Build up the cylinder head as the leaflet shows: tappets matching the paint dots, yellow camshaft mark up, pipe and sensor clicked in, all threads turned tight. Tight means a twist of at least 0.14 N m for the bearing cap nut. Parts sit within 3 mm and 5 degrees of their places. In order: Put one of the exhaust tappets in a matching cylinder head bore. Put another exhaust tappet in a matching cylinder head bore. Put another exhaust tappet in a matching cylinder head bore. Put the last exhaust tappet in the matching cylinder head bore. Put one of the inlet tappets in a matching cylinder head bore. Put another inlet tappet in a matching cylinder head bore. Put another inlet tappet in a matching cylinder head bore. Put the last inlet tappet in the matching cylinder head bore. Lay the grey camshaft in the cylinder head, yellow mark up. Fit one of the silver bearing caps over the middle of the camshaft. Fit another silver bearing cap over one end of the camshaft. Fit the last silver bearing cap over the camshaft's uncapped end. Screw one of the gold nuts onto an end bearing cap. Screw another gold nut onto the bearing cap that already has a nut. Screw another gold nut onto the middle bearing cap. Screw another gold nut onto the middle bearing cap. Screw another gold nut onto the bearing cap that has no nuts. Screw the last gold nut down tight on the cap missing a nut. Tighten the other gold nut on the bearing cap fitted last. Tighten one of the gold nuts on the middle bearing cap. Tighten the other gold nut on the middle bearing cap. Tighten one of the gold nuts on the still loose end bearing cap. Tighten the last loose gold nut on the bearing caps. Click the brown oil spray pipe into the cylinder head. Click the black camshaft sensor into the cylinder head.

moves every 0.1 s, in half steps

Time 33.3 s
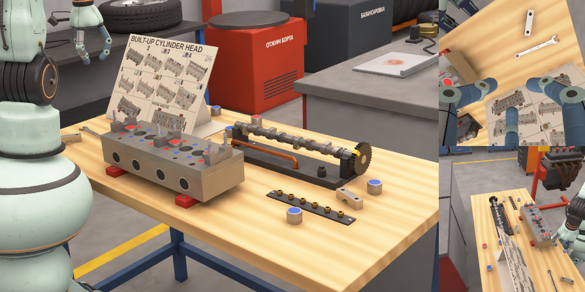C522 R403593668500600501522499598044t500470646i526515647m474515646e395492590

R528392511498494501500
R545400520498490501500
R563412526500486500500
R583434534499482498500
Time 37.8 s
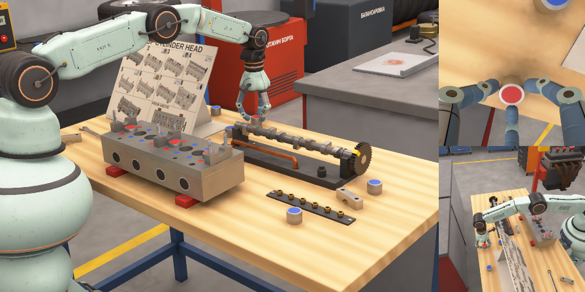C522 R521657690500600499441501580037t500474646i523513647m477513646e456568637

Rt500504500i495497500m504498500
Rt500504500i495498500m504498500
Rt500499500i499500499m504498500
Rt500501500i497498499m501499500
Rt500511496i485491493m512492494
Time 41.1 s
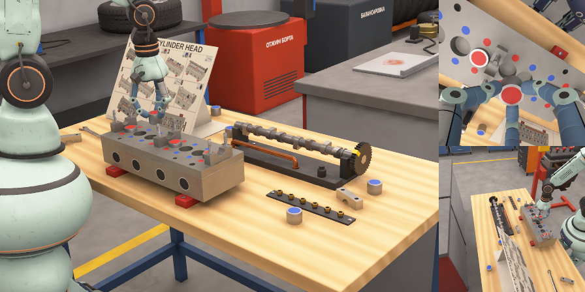C522 R453621605500600501428500569028t500477646i519511646m482511645e398493589

R497548497498500501500
R497524499
hold
hold
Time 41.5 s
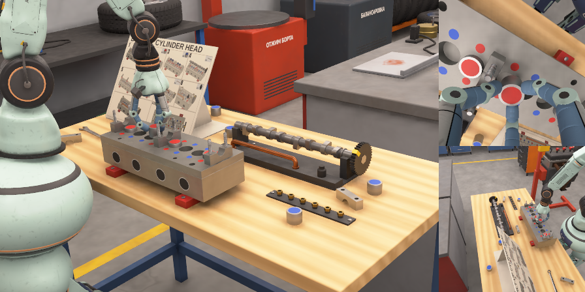C522 R452628605500600500428500569028t500477646i519511646m482511645e403494591

hold
Rm528482480
R506504500498500501500
R515512501496500499500
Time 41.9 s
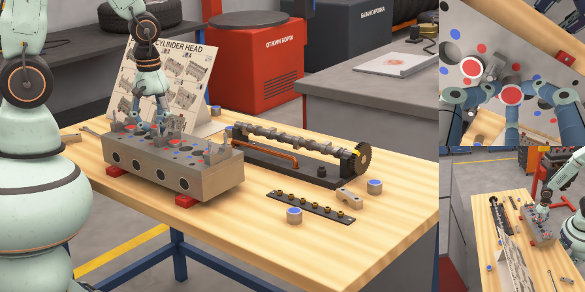C522 R453629605500600499428501569028t500477646i519511646m482511645e404494591

R517516500494500500500
R508516499
R502512499
hold
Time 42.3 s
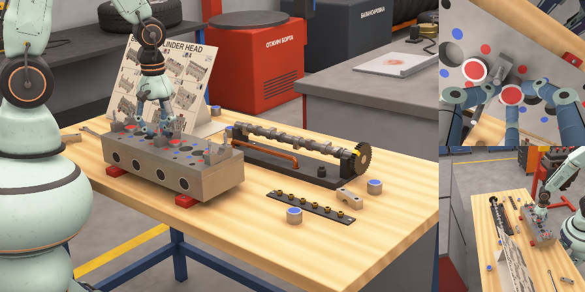C522 R455632604500600497428502569028t500477646i519511646m482511645e409495593

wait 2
Rt500520490i477484485m522486486
Rt500507497i491494496m508495496
Rt500499500i501500500m499500500
Rt500497500i502501500m498501500
Rt500495500i504502500m496502500
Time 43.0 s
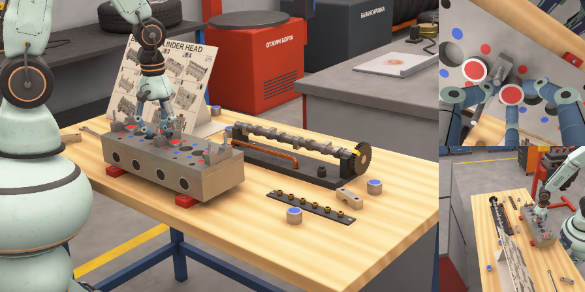C522 R455632604500600497428502569033t500475646i521512647m480512646e409496593

Rt500495500i506503500m495503500
Ri505503500
Rm497501501
R500496500
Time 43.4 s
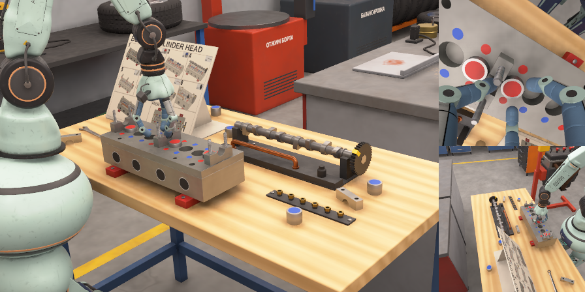C522 R455632604500600497428502569043t500470646i526515646m475515646e409496593

R500478500
R500454500
R503426501
R511406502
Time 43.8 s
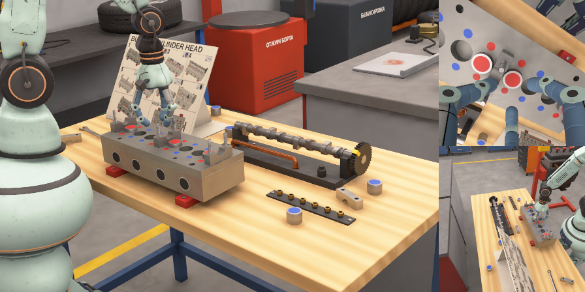C522 R456622605500600497428502569044t500470646i526515646m474515647e400493590

R536402504501498502500
R560412508501496502500
R588446513501496502500
R607484514500496500500
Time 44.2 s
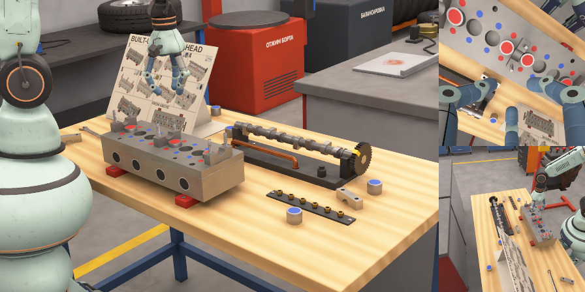C522 R468604606500600498426501568044t500470646i527515646m474515647e398493589

R614516516500494500500
R609536518502494499500
R603548526502496499500
R595556538501494497500
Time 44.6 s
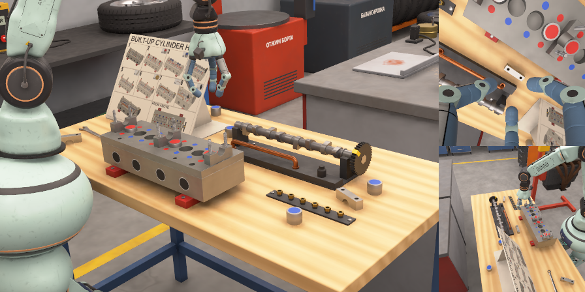C522 R492610611499600498424500565044t500470646i527515646m474515647e421500595

R580562556501494497500
R565564574501494497500
R543562589501494497500
R518560598502494499500
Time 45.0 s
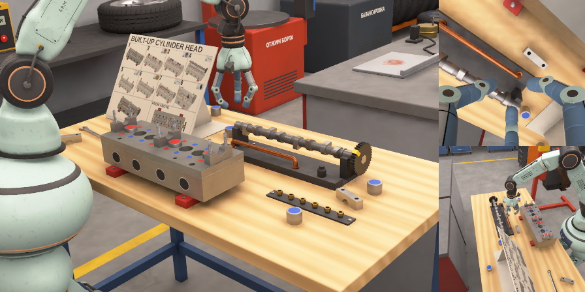C522 R506623626499600498421500561044t500470646i527515646m474515647e438511603

R500556604504494499500
R486552607504494499500
R477550606502494499500
R476550609
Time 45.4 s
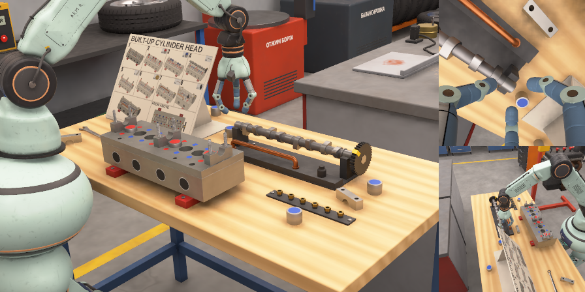C522 R504635649499600499418500557044t500470646i527515646m474515647e443520615

R477546602502496499500
R480542586502496499500
R487540558
R494536530502498499500
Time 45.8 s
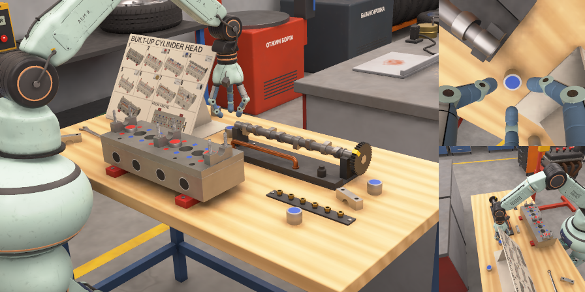C522 R500644667500600499417500555044t500470646i526515646m474515647e444529625

R498524511
hold
R499500498
hold
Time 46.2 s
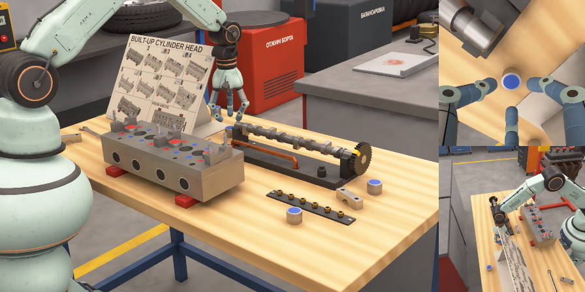C522 R500647668500600500416500555044t500470646i527515646m474515647e445531626

R500504500
R500520500
R500536500502502499500
R500540500
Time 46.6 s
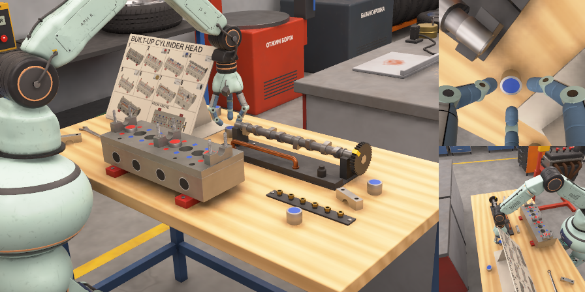C522 R500652668500600500417500555044t500470646i527515646m474515647e446533627

R501536497
R502520499
R500506500
hold
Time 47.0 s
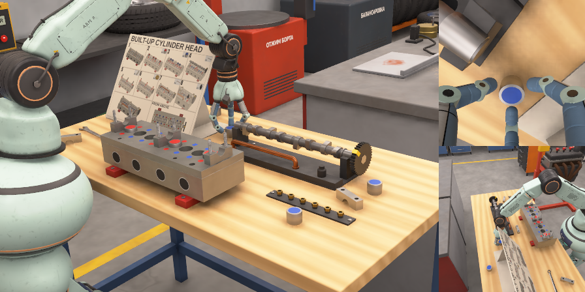C522 R500656668500600501417500555044t500470646i527515646m474515647e447536628

hold
Rt500504500i496498500m505498500
hold
Rt500504500i496498500m505497500
Rt500504500i496498500m505497500
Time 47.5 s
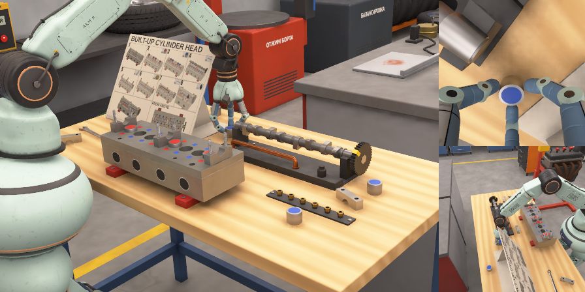C522 R500656668500600501417500555036t500474646i523513646m479513647e447536628

Rt500504500i496498500m505497500
Rt500499500i496497500m500499499
Rt500504499i494496498m507496497
Rt500515494i482489490m520488489
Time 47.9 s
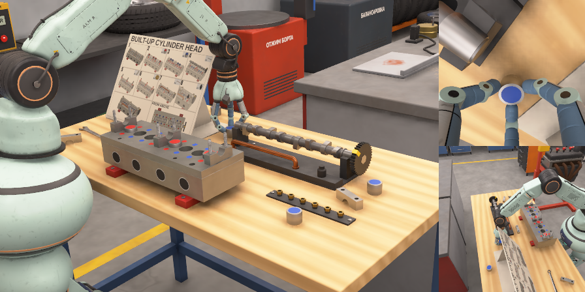C522 R500656668500600501417500555032t500475647i520512647m480511647e447536628

Rt500520491i477487486m525486485
Rm523487486
R500496500
R499476498
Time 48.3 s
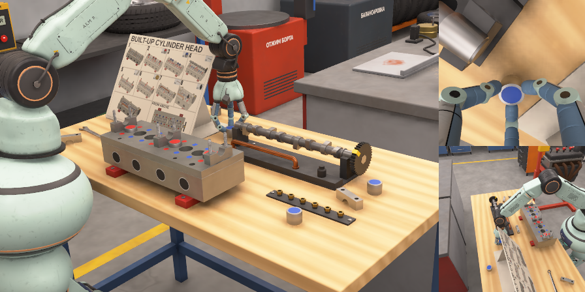C522 R500656668500600501417500555028t500477646i520511646m482510646e447535628

R498454494500498500500
R490430478500494500500
R481418458500488500500t500519491i477487486m524486485
R468428431498482501500t500522489i474485483m527485482
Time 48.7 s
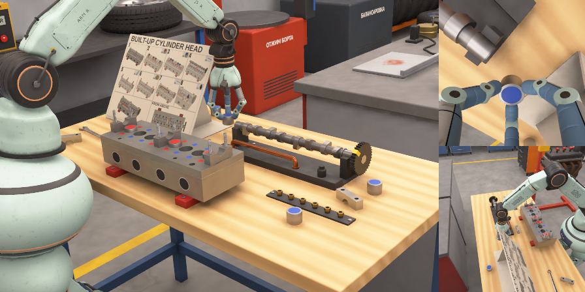C522 R498643663500600501414500551028t500477646i520511646m482510646e442525622

R459450411498476501500t500524488i471484481m530483480
R452466403498472501500t500525486i470483479m531482478
R446470398498470501500
R437472402498470501500t500525487
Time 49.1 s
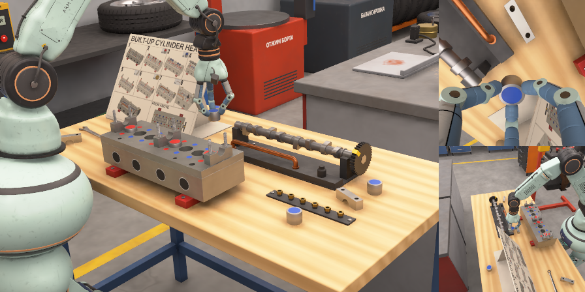C522 R487633643501600501406500533028t500477645i519511646m482510646e432510610

R429472409498470501500
R421472418498470501500
R413472425498470501500
R406474434498470501500
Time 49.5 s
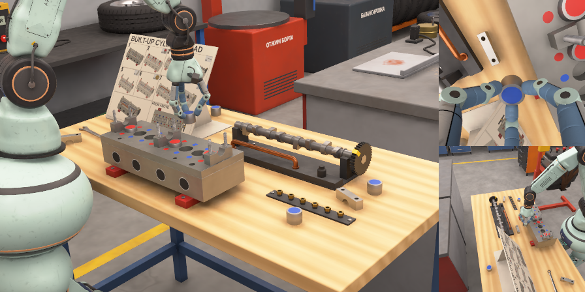C522 R470627624501600501401501511028t500477645i519512646m482510646e417499599

R402476440499472503500
R405480445499474503500
R420490455498476501500
R452512473498484501500
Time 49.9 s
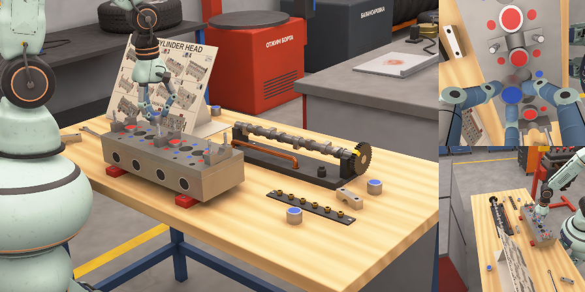C522 R450623612501600501400501491028t500477645i519512646m482510646e398493589

R481530490
R497524499
hold
hold
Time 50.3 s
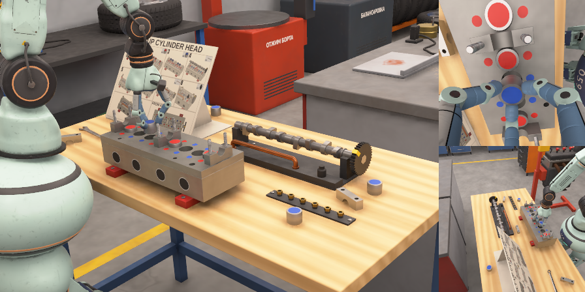C522 R448627611500600500401500488028t500478645i519512646m482510646e401493591

R500500500
R502502499
R501512502
R498522501
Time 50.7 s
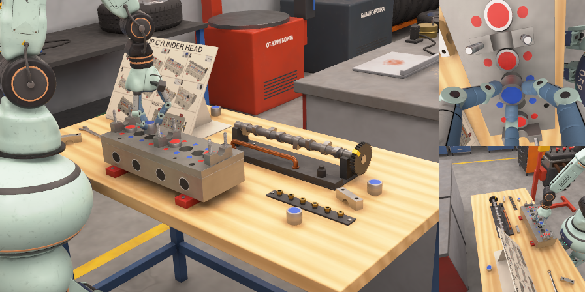C522 R448628611500600500401500488028t500478645i519512646m482510646e402494591

R498524501
R500518500
R500516500
R500516500
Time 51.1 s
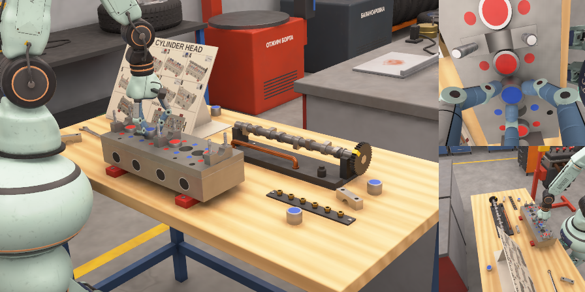C522 R448633611500600500401500488028t500477645i519512646m482510646e406495594

hold
hold
Rt500524487i471482479m531483478
hold
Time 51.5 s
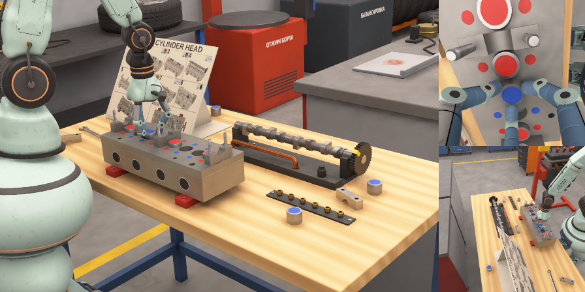C522 R448634611500600500401500488028t500477645i519511646m482510646e408495594

R500500500t500519491i477485485m525487485
Rt500507497i491495496m509495496
Rt500499500i500501500m499500500
Rt500497500i502502500m497501500
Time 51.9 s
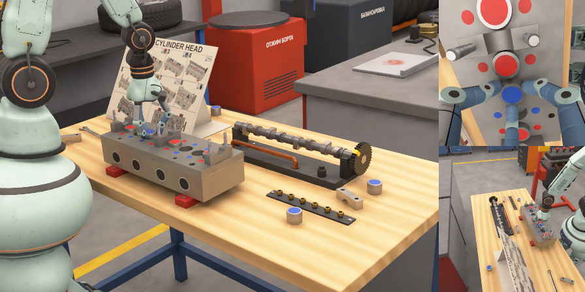C522 R448634611500600500401500488030t500476646i520512646m481511646e408495594

Rt500496500i503502500m496502500
hold
Ri503501500m496503500
Rt500498500
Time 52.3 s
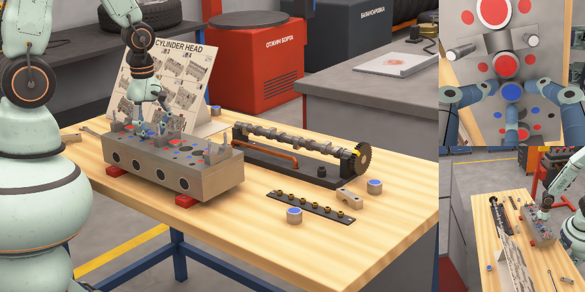C522 R448634611500600500401500488038t500472646i523514646m477513646e408495594

R500496500t500498501i502501500m497502500
R502478499
R504454501
R514430508
